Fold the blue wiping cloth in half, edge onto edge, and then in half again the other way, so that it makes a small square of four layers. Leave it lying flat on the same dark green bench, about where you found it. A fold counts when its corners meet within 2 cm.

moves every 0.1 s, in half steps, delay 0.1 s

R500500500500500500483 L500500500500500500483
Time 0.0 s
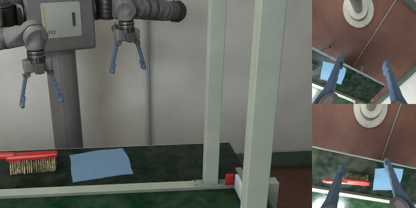C520 R395625589500600500590500544124e313571602 L472608642500600500590500544124e525555705

R507506495499492498500 L497508486500492500500
R519514488500478496467 L495524465499478503467
R539528478501462491500 L488542434500462504500
R556538467502446488471 L483560403499446507471
R569544462500436485500 L479570383499436507500
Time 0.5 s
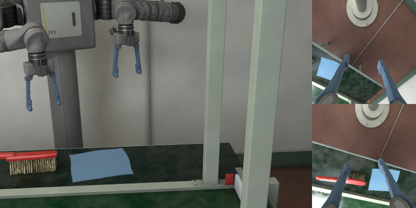C520 R399628587503600501584497555086e315573602 L471612635498600500584501555086e523556702

R575546455498430484481 L476576372499430507481e444546419
R576548454495428483500 L478580369499428507500
R576550454493428481481 L477582367499426507481
R575552455491428482500e565564521 L478586369499426509500
R572556458490428480482 L476586372499426509482
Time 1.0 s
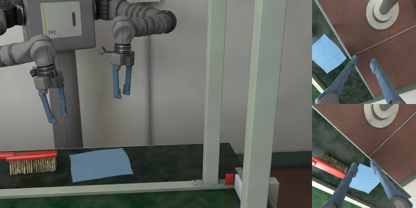C520 R413637579512599504549491587040e326585604 L467627610494600499549504587040e512564686

R570560459488428481500 L478592375499428509500
R568564460488428481500 L479596377501428508500
R562566462486430482500 L481600387501430508500
R556566467484434483500 L482598397501432508500
R545560473484442483500 L485590415500440506500
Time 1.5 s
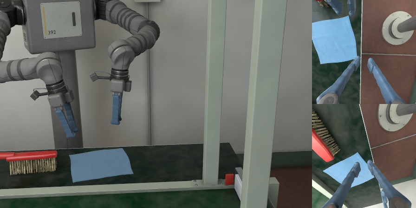C520 R427649571522597507501493600024e339595608 L463645587488599498502503600024e494573670

R535552480485452484500 L488576432500450506500
R522536485489466489500 L492556454500464504500
L496532474498478501500
R505508496497492497500
hold
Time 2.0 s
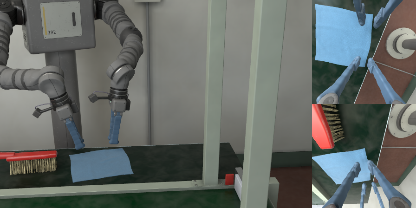C520 R432657568528596507474501596024e346599611 L461658576486599495474501597024e475578661

hold
hold
R498516501 L498516501
R496532501 L496532501
R496544501 L494544502
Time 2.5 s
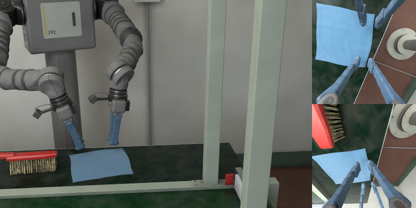C520 R432658567529596506473502596024e345599612 L461659575486599494473502596024e475578661

R498544501 L496546501
R500538500 L498540501
R500532500500500500491 L499532498500500500491
R499522498 L500520496
R500512496497500499484 L502514495500500500485
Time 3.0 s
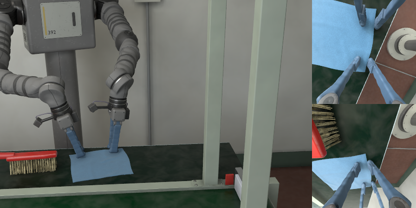C520 R432666568529596506473501596024e346602613 L460666576486599494473502596023e470582661

R500514494 L500514496500500500500
R500514494498500501490 L501512497500500500495
R501516491500500500476 L502514495498500501500
R501516491498500501500
hold
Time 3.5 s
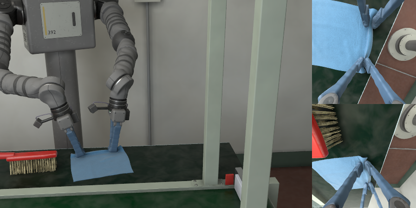C520 R432666566529595505473503596008e347602613 L460667574486599493473503596001e467582659

hold
L502514499500500500500
R498512501
hold
hold
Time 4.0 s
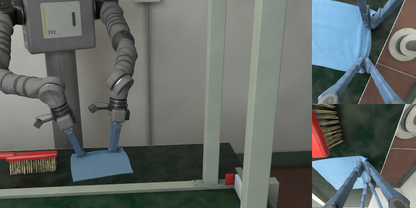C520 R432666566529595504473504596002e347602614 L460667574486599493473503596001e467582659

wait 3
R496496510 L499498509497500499500
R493480520 L497482519
R488468535 L493468535496500500500
R486456546502500499500 L488458550496500500500
R483458554 L484458558496500500500
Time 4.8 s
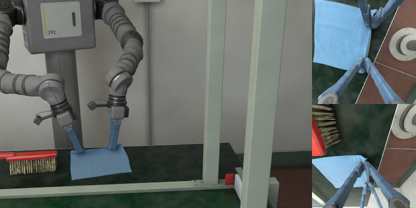C520 R431663569529596504473504596002e344603613 L460664577487599491473506596001e476582663

R483462559 L484462562496500500500e594486551
R482468563 L483466565496500500500
R482472563503500501500 L484470567496502500500
R485476560 L484476562496502500500
R487482553 L486480555496500500500
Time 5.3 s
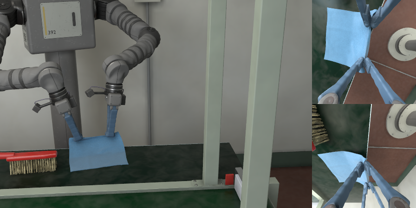C520 R428656581529595505474503596002e335604613 L456657589488598486473510596001e494580673

R491488536 L490488539
hold
hold
hold
hold
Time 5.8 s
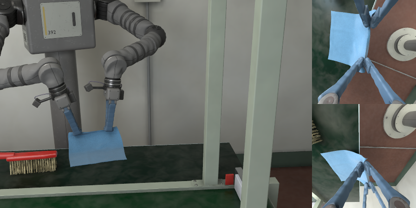C520 R427654587529596506474502596002e331604613 L455655595488598485473512596001e500579678

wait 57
R504496483 L505496485496500500500
R509492464 L509494468492500497500
R514494443503500501500 L515496451490500496500
R517500431 L517500439488500496500
R520510425 L519508434486500497500
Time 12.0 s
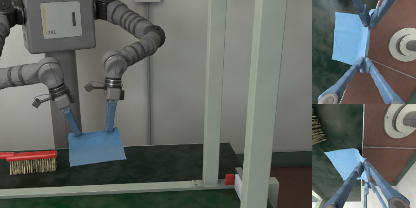C520 R428654582529596506474502596002e333603612 L456654591489598482473515595001e499579677

R521518423 L520514432485500495500
R519528423 L518520432485500495500
R518534426500500500500 L518524432485500495500
R518538426 L517528435485500495500
R518538428 L518530437485500495500
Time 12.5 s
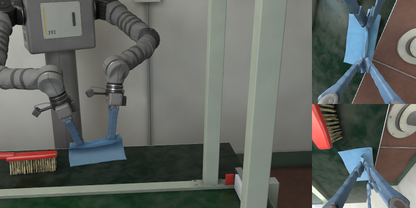C520 R432657568529595508473500596002e345599611 L459657578492596474474523594001e493582673

R515532440 L515524447488500496500
R510524455 L511518459490500497500
R506514472 L509508475493500499500
hold
hold
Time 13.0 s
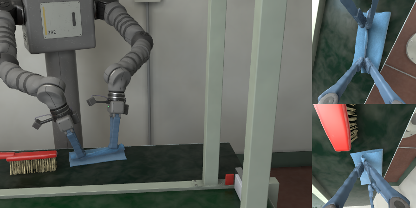C520 R435663557529595508473500596002e358593611 L462661568493594467475530592001e486585669

R499500498
hold
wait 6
R502502488 L503502490
R504502479500500500523 L506504483500500500537
R504502479 L505504481
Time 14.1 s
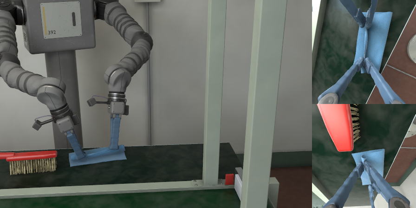C520 R435663556529595508473500596002e359593611 L462662567493594466475531592001e486585669

hold
hold
hold
hold
R500496500 L499500498499500498500
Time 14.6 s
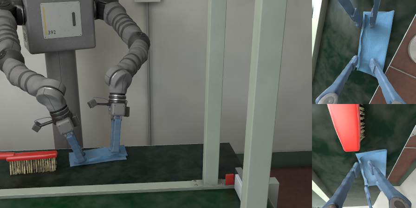C520 R435664553529595508473500596025e363590612 L463662565493594466475531592039e483585667

R501470502498500501500 L504500488495500498500
R498444505496500500484 L510500477490500496500
R493440526493500499500 L517500463483500496500
R487458553495500498482 L521498455479500496500
R484494562495500498500 L521498451478500494500
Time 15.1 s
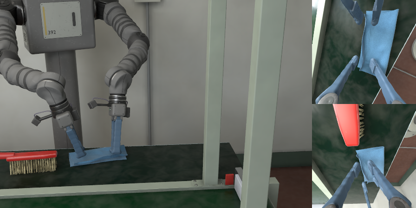C520 R435657554529596506474502596025e358591610 L464662562495592462475536590039e482585667

R484522556 L524498452478500494500
R491546536 L521498455478500494500
R495556519 L521498461481500495500
R499554507 L513498473
R499546503500500500516
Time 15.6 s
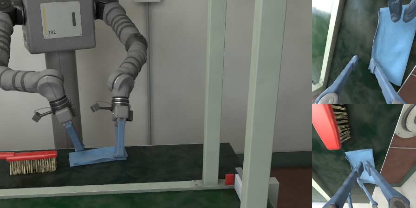C520 R433660563530595503474505596004e347600612 L469662553498586450477549584039e480586667

R500528496
R503512492500500500529
R505502485
R506500483500500500540
R503502481500500500527
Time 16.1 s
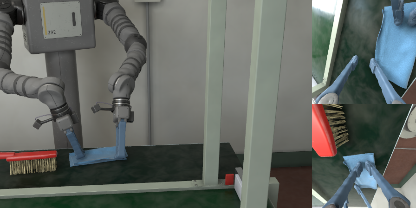C520 R433665562530595503474505596020e349601613 L469662551499585447477551583039e479587666

R503506481500500500511
R503504481
R503506481
R502504484498500501500
hold
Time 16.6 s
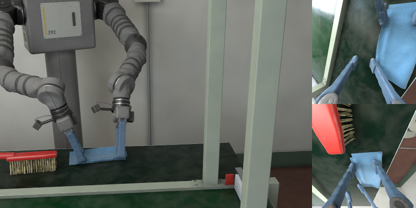C520 R434665559530595504473504596054e353598612 L469662551499585447477551583039e479587666

hold
hold
hold
L501488502
L500476506501500502482e524484506
L503468523502504510500
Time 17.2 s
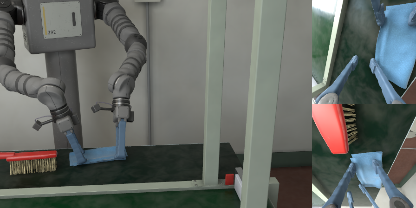C520 R434665558530595504474504596054e354597612 L469661551499585447477551583039e480587666

L506472541504510520461
L510486556506514530500
L510496563508518536500
L509508559507518534500
L507512551506516530500
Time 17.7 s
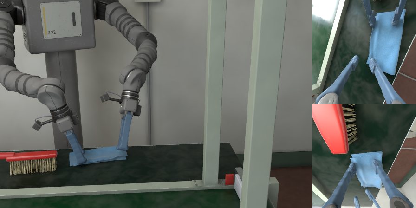C520 R434665558530595504474504596054e354597612 L471657560483585450476545586028e491586673

L505512535504510520500
L503508518
L500504506
hold
hold
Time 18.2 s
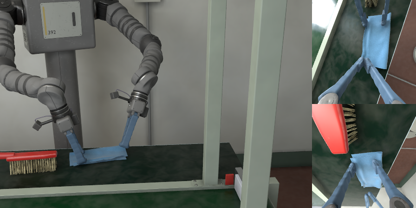C520 R434665558530595504474504596054e354597612 L471659565470583453476541588000e495589678

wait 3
L500516496
L499530492
L498538490
L499534492
L500524494500500500500
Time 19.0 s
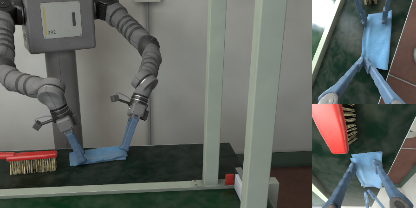C520 R434665558530595504474504596054e354597612 L471662565470583453476541588000e493591677

L500516496
L499508492
L500504489
L501504487
L500504485
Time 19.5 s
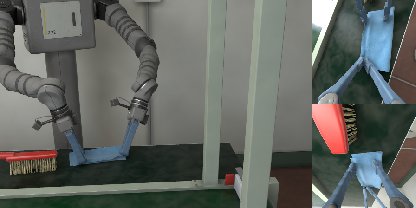C520 R434665558530595504474504596054e354597612 L471665563470583453476541588000e489592675

L500504485
L501504487
L501504491
hold
hold
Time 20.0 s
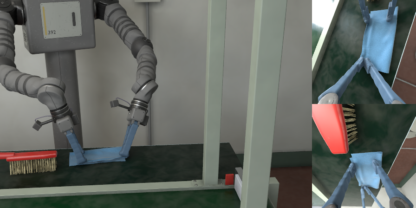C520 R434665558530595504474504596054e354597612 L471665561470583453476541588000e486591672

hold
R499488498 L506480500
R499472498497498499490 L515454505500500500540
R499458498490484502490 L541426516500500500540
R499452498482468503490 L565410532500500500540
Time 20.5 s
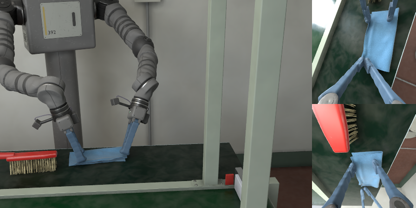C520 R434663558530595503473505596054e354597612 L472661561470583453476541588000e487590672

R497456499471446509500 L591412543500500500540e587460551
R497460497466430512500 L604418551500500500540
R495468498461420516486 L613426556500502500540
R494476496460416518500 L613436556501502502540
R490482497461414520500 L598444547501500502540
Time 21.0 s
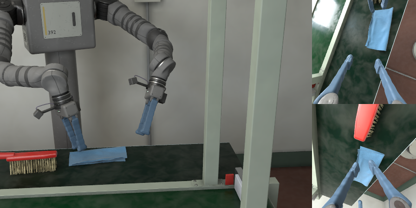C520 R434655557524597494437520575030e351595610 L491645570471583453476541588086e503583682

R488486498462414524500 L575456537501500502530
R483490496465414525500 L546472523
R479494496466416529500
R476504494468418528500
R479512496473424528500
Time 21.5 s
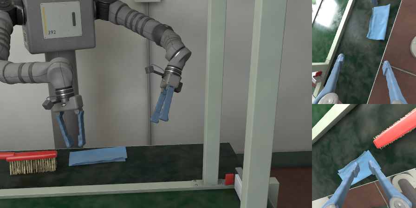C520 R431652556516597481404520521030e348595609 L503638576470583453476541588124e510580689

R484518498478434526500
R490516497481448523500
R493512499489466515500
hold
hold
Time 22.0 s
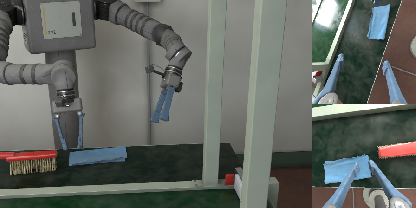C520 R428655556510596472402505481030e346595609 L503638576470583453476541588124e510580689

hold
hold
R500524500
R498546501500502500500
R498558501
R500552500
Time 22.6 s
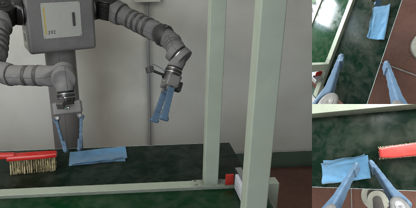C520 R428658556509596472402504480030e346596610 L503638576470583453476541588124e510580689

R500544500
R501536502499500498489
R504524500
R509514501499500498479
R512514502500500496500
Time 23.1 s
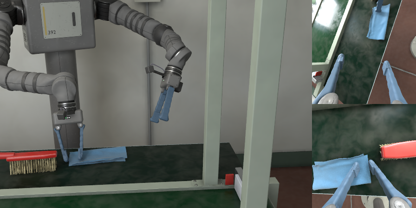C520 R428666556510595472402504481030e347599612 L503638576470583453476541588124e510580689

R514516503501500493470
R514516503501500493500
R510514503501500493500 L500500500
hold
R505512502500500496500
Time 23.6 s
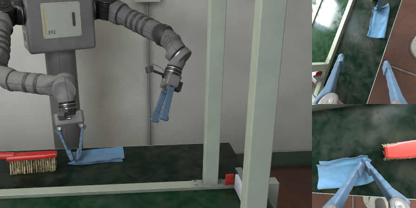C520 R429666556513595472402507481002e347600612 L503638576470583453476541588124e510580689

hold
hold
hold
R510494504
R520474507498500501500
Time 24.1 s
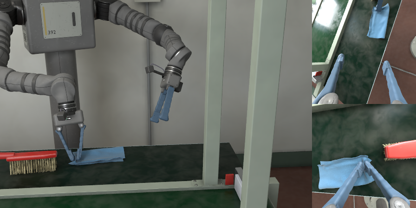C520 R430666556514595472402509481002e346600612 L503638576470583453476541588124e510580689

R536456509496500501500
R547440509494500502500
R556440510495500504500
R563446511495500504500
R560456510495500504500
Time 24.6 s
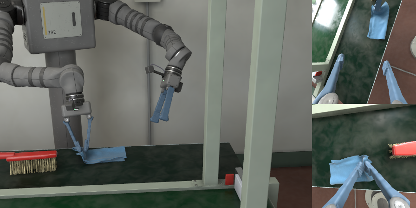C520 R438658558513595470402507480002e352597612 L503638576470583453476541588124e510580689

R556466510494500502500
R537478507
R521488504
hold
hold
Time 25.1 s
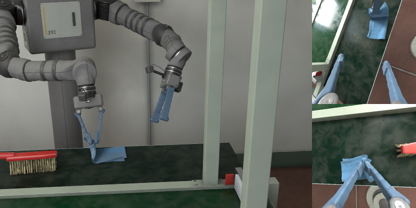C520 R446652559512594467402505480002e361593612 L503638576470583453476541588124e510580689

hold
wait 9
R516504502498500501500
R533512506494502502500
R550524512493502505500
R559534513491502506500
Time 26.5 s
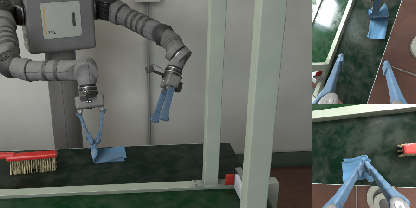C520 R448653560512594467402505480002e363593613 L503638576470583453476541588124e510580689

R561542512491500504500
R561544512491500504500
R551536510491500504500
R540526510
R524514506
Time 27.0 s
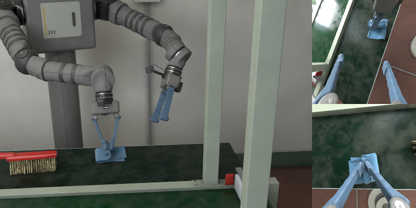C520 R460660562508592462402501481002e378592620 L503638576470583453476541588124e510580689

hold
hold
hold
hold
R505502502
R508502503500500500527
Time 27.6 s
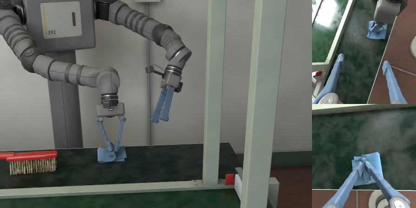C520 R463662563508591460402500481002e382591623 L503638576470583453476541588124e510580689

R509502505
hold
hold
hold
hold
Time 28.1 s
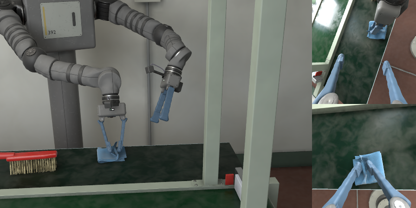C520 R464662563508591460402500481027e383591623 L503638576470583453476541588124e510580689

R500498500
R500482500499500498500
R499462498499500496495
R492448497500500496500
R486446497
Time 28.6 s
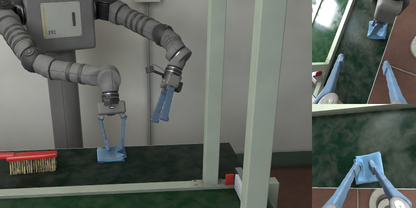C520 R464659564509591460402501481029e382591622 L503638576470583453476541588124e510580689

R486460497501500497500
hold
hold
hold
hold
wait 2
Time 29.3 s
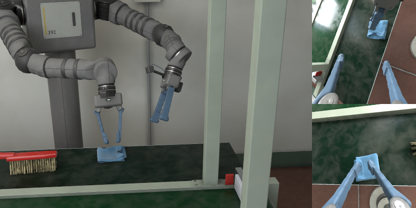C520 R462653563510591460402503481024e377591619 L503638576470583453476541588124e510580689

R481504495499500498484
R463510493501500497483
R451526490
R456538492501500497500
R470550495
R483556496
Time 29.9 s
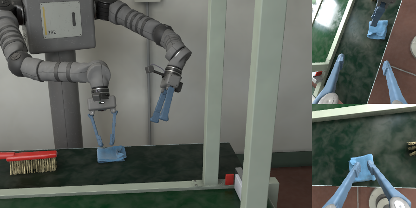C520 R456656562511591461402504481011e370594617 L503638576470583453476541588124e510580689

R494552500
R500542500500500500516
R505526502
R512512502500500500532
R517502504
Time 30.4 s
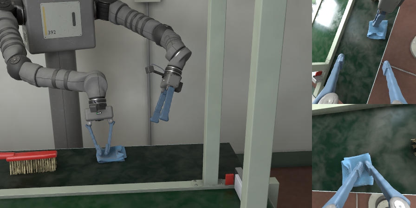C520 R454665561511591461402504481010e369597618 L503638576470583453476541588124e510580689

R516504502500500500521
R519504503
R520504503500500500510
R523504504
R520504503
